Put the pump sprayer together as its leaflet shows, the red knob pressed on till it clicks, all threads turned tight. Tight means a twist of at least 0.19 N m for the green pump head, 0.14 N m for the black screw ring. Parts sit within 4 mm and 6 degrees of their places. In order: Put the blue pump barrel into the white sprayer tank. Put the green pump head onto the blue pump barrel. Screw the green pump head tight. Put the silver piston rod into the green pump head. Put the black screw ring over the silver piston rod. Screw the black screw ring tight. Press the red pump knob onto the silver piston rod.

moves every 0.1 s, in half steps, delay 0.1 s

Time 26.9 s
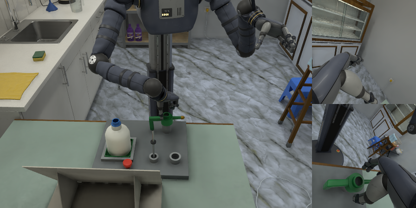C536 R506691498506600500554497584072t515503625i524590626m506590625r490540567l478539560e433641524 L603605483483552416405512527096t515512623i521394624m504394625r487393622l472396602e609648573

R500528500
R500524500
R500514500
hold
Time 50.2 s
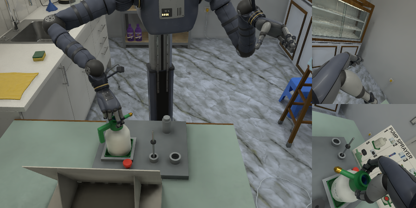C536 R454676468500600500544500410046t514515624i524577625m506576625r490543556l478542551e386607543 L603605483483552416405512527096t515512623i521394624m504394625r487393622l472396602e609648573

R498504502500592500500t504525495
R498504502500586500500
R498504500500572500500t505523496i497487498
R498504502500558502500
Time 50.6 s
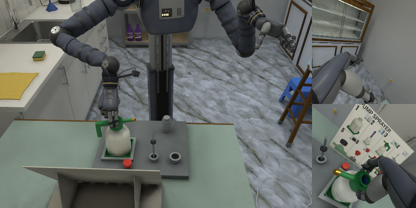C536 R454676468501600499485499401046t511515624i525576625m507577625r490543556l478542551e392618541 L603605483483552416405512527096t515512623i521394624m504394625r487393622l472396602e609648573

R498504502500544502500t509522496i497489498m499487496
R497504503502526502500t510521496
Rt511521497m499487497
Rt512521497i497490498
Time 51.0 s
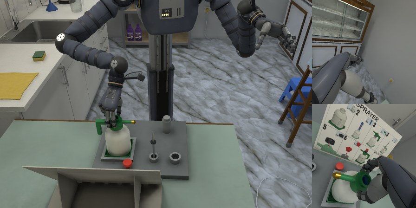C536 R454676467500600499466499406046t511516624i525576625m507577625r490543556l478542551e396623539 L603605483483552416405512527096t515512623i521394624m504394625r487393622l472396602e609648573

hold
Rt509516498i498492499m499490498
Rt502505500i499497500m499496500
Rt499499500i500501500m500501500
Rt499498500i500502500m500502500
Rt499497500i500503500m500503500
R498504502500502500500t500495500i500504500m500503500
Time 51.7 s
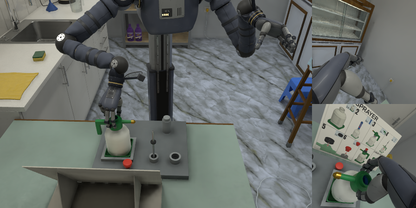C536 R454676468500600500465500406052t511513624i525579625m507581626r490543556l478542551e396623539 L603605483483552416405512527096t515512623i521394624m504394625r487393622l472396602e609648573

Rt502492500i499510500m500509500r500500503l501498502
Rt503494500i498510500m499507500r500499504l501497503
Rt503496500i498506500r500498507l500498505
Rt502499500i499501500m499500500r500499504
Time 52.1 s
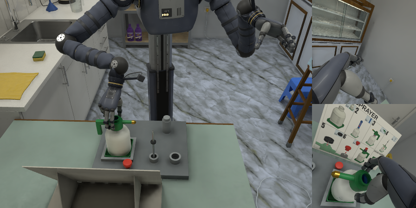C536 R454676468500600500465500406067t513507624i524589626m507588626r490541560l479539554e396623539 L603605483483552416405512527096t515512623i521394624m504394625r487393622l472396602e609648573

R500496498i500498500r500501503l500500503
R500474498t501500500r500500502
R500452500498498500500t501505500i500497500m500496500r500499504l501500503
R506454501486482501500t501513500i500489500m500488500
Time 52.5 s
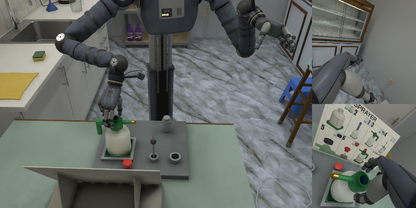C536 R454670468500600498467498406062t515509624i524586626m506585626r490541565l479539559e395621538 L603605483483552416405512527096t515512623i521394624m504394625r487393622l472396602e609648573

R514468499471466500500i500489500m500488499r500499502
R528478498466458503500t500511500i500489500m500487499
R543484491466454505500t500509500i500488500m500487500
R561490480471450506500t500509500i500488500m500490500
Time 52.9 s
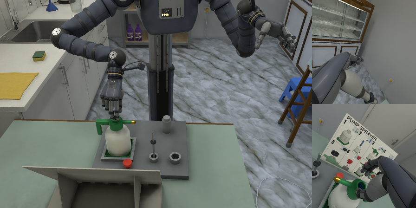C536 R459665466501597476494476403035t515521624i524573626m506570625r490540566l479539560e391618543 L603605483483552416405512527096t515512623i521394624m504394625r487393622l472396602e609648573

R576494473477446509500t500508500i500494500m500495500
R585498469486444511500t500503500i500496500m500498500
R589502466497444513500t500499500e534504452
R583506466511446512500t500503499i500496499m500497499r500500499l500500499
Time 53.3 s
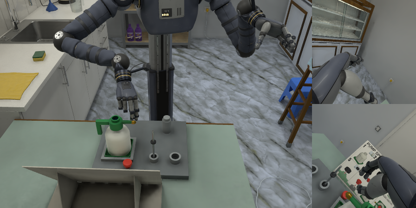C536 R480665458505595469541470414023t515527624i524565626m506565625r490540566l479539560e396620537 L603605483483552416405512527096t515512623i521394624m504394625r487393622l472396602e609648573

R571508468519446510500t500502500i500499500m500499500l501500500
R556514473526446509500t500504499i500498499m500498499l501500500
R540516479528450506500t500500501i500501500m500501500l500500501
R524518487523464503500
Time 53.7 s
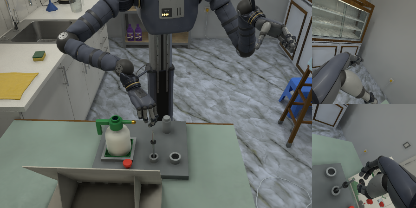C536 R490668454507599487569486429018t515530624i524563625m506563625r490540566l479539559e405615523 L603605483483552416405512527096t515512623i521394624m504394625r487393622l472396602e609648573

R509520494516476500500
hold
R500504500
hold
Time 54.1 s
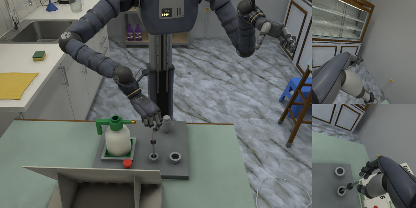C536 R491671453507600495576491436020t515529625i524564625m506564625r490540566l478539560e407614520 L603605483483552416405512527096t515512623i521394624m504394625r487393622l472396602e609648573

hold
R500514500
R500530500500498500500
R498534500
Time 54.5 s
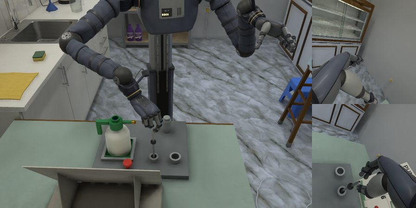C536 R491674453507600495577491437020t515529625i524564625m506564625r490540566l478539560e408615520 L603605483483552416405512527096t515512623i521394624m504394625r487393622l472396602e609648573

R498528500
R500516500
hold
hold
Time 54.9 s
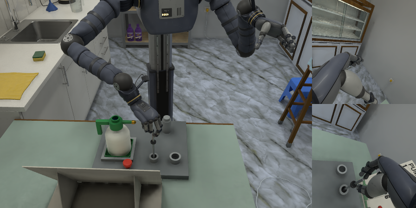C536 R491678453507600495577491437020t515529625i524564625m506564625r490540566l478539560e409617521 L603605483483552416405512527096t515512623i521394624m504394625r487393622l472396602e609648573

Rt500506499i500497500m500497500
Rt500507499i500496500m500496500
Ri500496500m500496500
Rt500504500i500495500m500496500
Rt500503500i500496500m500496500
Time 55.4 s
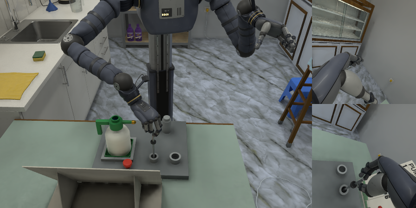C536 R491678453507600495577491437010t515535624i524560625m506560625r490540566l478539560e409617521 L603605483483552416405512527096t515512623i521394624m504394625r487393622l472396602e609648573

Rt500503500i500495500m500496500
Rt500504500i500495500m500496500
Ri500495500m500496500
Rt500499500i500495500m500495500
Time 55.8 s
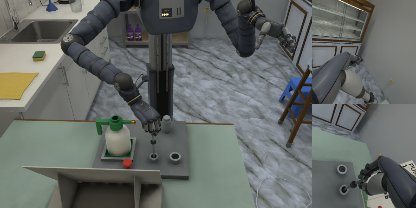C536 R491678453507600495577491437001t515539624i524554626m506555625r490540566l478539560e409617521 L603605483483552416405512527096t515512623i521394624m504394625r487393622l472396602e609648573

Rt500500499i500500499m500500499l501500499
Rm500501499
Rr500500499
Rl500500499
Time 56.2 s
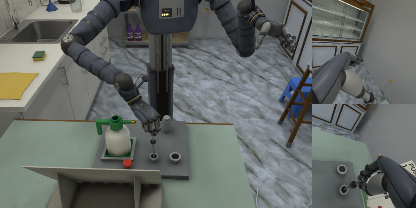C536 R491678453507600495577491437001t515538624i524553625m506555625r490540565l479539559e409617521 L603605483483552416405512527096t515512623i521394624m504394625r487393622l472396602e609648573

Rt500501500
hold
hold
R500496500
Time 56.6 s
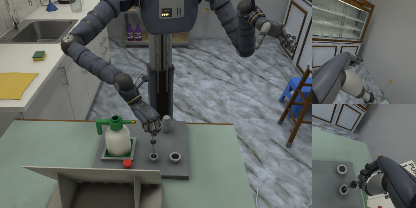C536 R491678453507600495577491437002t516538624i524554625m506555625r490540565l479539558e409617521 L603605483483552416405512527096t515512623i521394624m504394625r487393622l472396602e609648573

R500492500
R500478500
R500462500
R498440500
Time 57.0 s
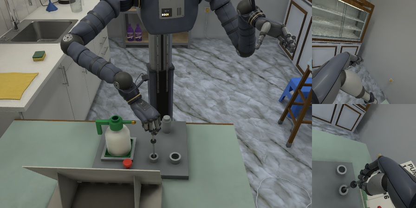C536 R491674453507600495577491437001t516538624i524554625m506556625r490540565l479539558e408615521 L603605483483552416405512527096t515512623i521394624m504394625r487393622l472396602e609648573

R498424500
R497410503
R491400504
R481396506e478454501
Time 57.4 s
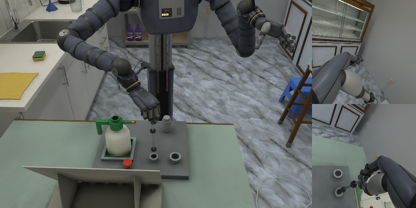C536 R490657453508600494577491437001t516538624i524554625m506556625r490540565l479539558e404609520 L603605483483552416405512527096t515512623i521394624m504394625r487393622l472396602e609648573

R474400510502500500500e475452506
R462410514
R453422519
R444442523
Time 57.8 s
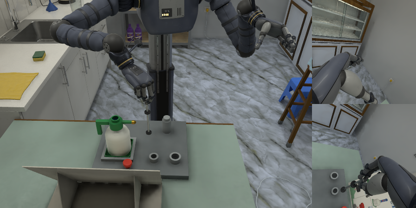C536 R484637456508600495577491437001t516538624i524554625m506556625r490540565l479539558e398599523 L603605483483552416405512527096t515512623i521394624m504394625r487393622l472396602e609648573

R438460524
R436478526
R434490527
R436496524
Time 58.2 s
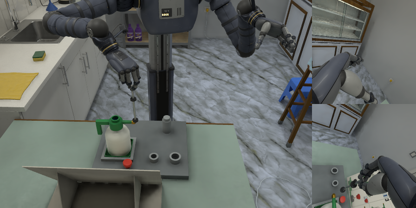C536 R470629462508600495577491437001t516538624i524554625m506556625r490540565l479539558e389595534 L603605483483552416405512527096t515512623i521394624m504394625r487393622l472396602e609648573

R442498523
R449500519
R456500516
R466500514
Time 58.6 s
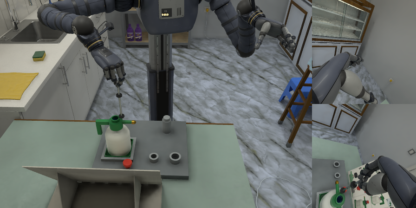C536 R458629466508600495577491437001t516538624i524554625m506556625r490540565l479539558e383591543 L603605483483552416405512527096t515512623i521394624m504394625r487393622l472396602e609648573

R477500509
R487500505
R493500504
hold
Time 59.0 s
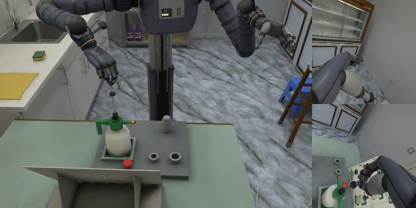C536 R453629468508600495577491437001t516538624i524554625m506556625r490540565l479539558e381589547 L603605483483552416405512527096t515512623i521394624m504394625r487393622l472396602e609648573

R500500500
hold
hold
R500506500
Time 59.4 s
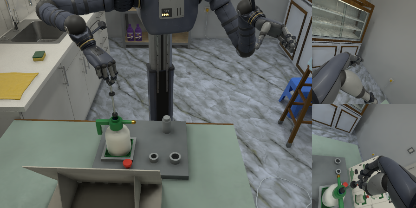C536 R453629468508600495577491437001t516538624i524554625m506556625r490540565l479539558e381589547 L603605483483552416405512527096t515512623i521394624m504394625r487393622l472396602e609648573

R500510500
R500514502
R502514500
R502514500
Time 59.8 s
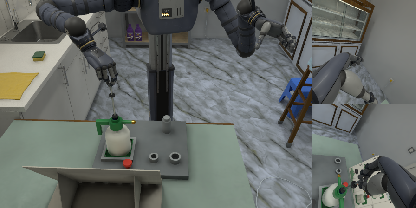C536 R453632468508600495577491437001t516538624i524554625m506556625r490540565l479539558e381589547 L603605483483552416405512527096t515512623i521394624m504394625r487393622l472396602e609648573

R500514500
hold
hold
R500500500
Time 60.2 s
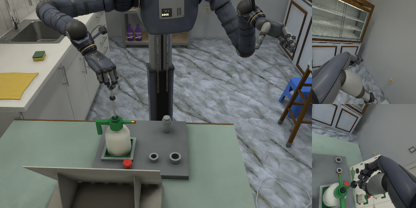C536 R453634468508600495577491437001t516538624i524554625m506556625r490540565l479539558e381590547 L603605483483552416405512527096t515512623i521394624m504394625r487393622l472396602e609648573

hold
R500502502
R500516502
R500532500
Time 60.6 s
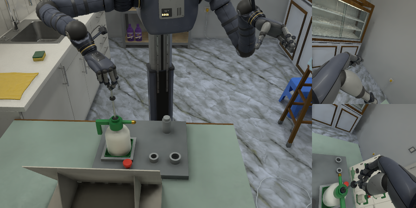C536 R453634468508600495577491437001t516538624i524554625m506556625r490540565l479539558e381590547 L603605483483552416405512527096t515512623i521394624m504394625r487393622l472396602e609648573

R500548500
R500558502
R500560502
R500562500
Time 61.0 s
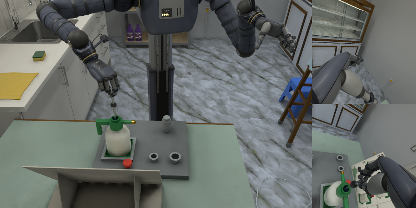C536 R453645468508600496577491437001t516538624i524554625m506556625r490540565l479539558e382592547 L603605483483552416405512527096t515512623i521394624m504394625r487393622l472396602e609648573

R500562500
R500560502
R500558502
R500556500
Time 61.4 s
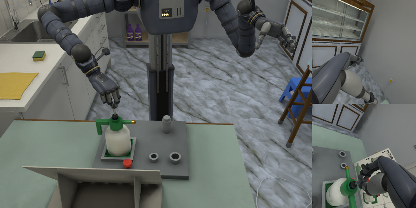C536 R453660468508600496577491437001t516538624i524554625m506556625r490540565l479539558e383595545 L603605483483552416405512527096t515512623i521394624m504394625r487393622l472396602e609648573

R500544500
R500532500
R500516500t500498500i500502500m500502500
Rt499494501i500507501m500506501r500500501l500500501
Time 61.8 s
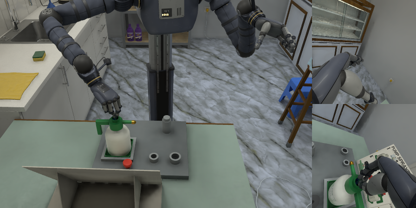C536 R453668468508600496577491437002t516538624i524554625m506556625r490540565l479539558e384598544 L603605483483552416405512527096t515512623i521394624m504394625r487393622l472396602e609648573

Rt499491501i500510501m500509501
Rt500492500i500509500m500508500
hold
hold
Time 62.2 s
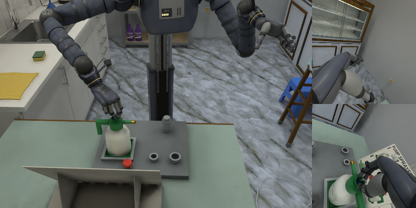C536 R453668468508600495577491437019t515530625i524564625m506565625r490540566l478539559e384598544 L603605483483552416405512527096t515512623i521394624m504394625r487393622l472396602e609648573

hold
hold
hold
R500474500
R500450502496498501500t500495500i500505500m500504500
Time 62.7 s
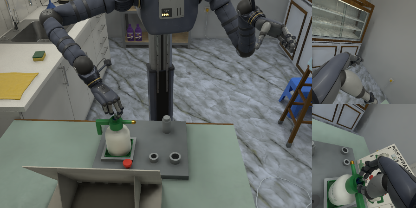C536 R453666468508600495577491437022t515529624i524565625m506566625r490540566l478539559e383597544 L603605483483552416405512527096t515512623i521394624m504394625r487393622l472396602e609648573

R500452510483486506500t500487500i500513500m500513500
R501474524470474513500t500481500i500519500m500519500
R501498543467462517500
R499520560473456518500t500491500
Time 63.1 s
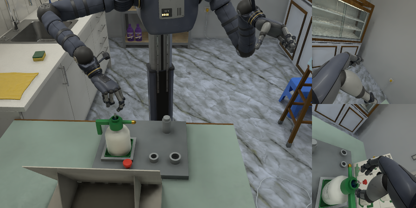C536 R453659473502597478588488454056t515512624i524583625m506583625r490540566l478539559e380592550 L603605483483552416405512527096t515512623i521394624m504394625r487393622l472396602e609648573

R498546568485456516500
R497570570495458513500
R497588562500462510500
R499596549502466508500
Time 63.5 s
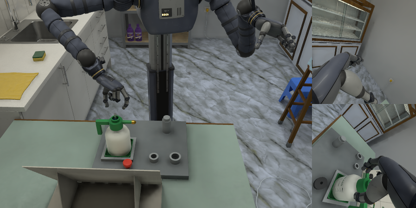C536 R452673487500596471599495484062t515508624i524585625m506585625r490540566l478539559e379591552 L603605483483552416405512527096t515512623i521394624m504394625r487393622l472396602e609648573

R500602537499470506500
R498604527497472505500e515542476
R498602519495476503500
R500594510493480504500
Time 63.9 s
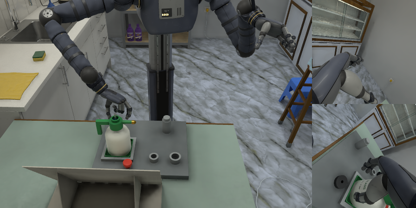C536 R452698493503595469600499506062t515508624i524585625m506585625r490540566l478539559e383601548 L603605483483552416405512527096t515512623i521394624m504394625r487393622l472396602e609648573

R500578510495486503500 L500500500
R499552504496492501500
R498526500498496500500
R500508500
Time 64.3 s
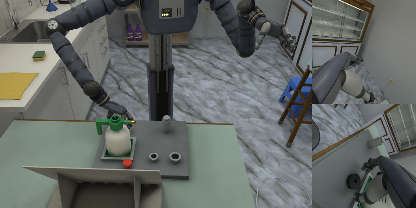C536 R452708494504594467599500512062t515508624i524585625m506585625r490540566l478539559e385609546 L603605483483552416405512527096t515512623i521394624m504394625r487393622l472396602e609648573

hold
hold
hold
R498514500
R498528498
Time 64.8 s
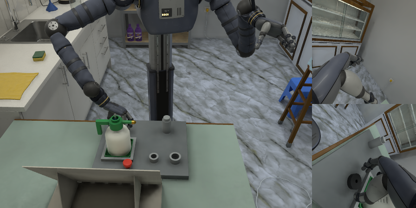C536 R452708494504594467599500512062t515508624i524585625m506585625r490540566l478539559e386610546 L603605483483552416405512527096t515512623i521394624m504394625r487393622l472396602e609648573

R500530500
R500526500
R500516500
hold
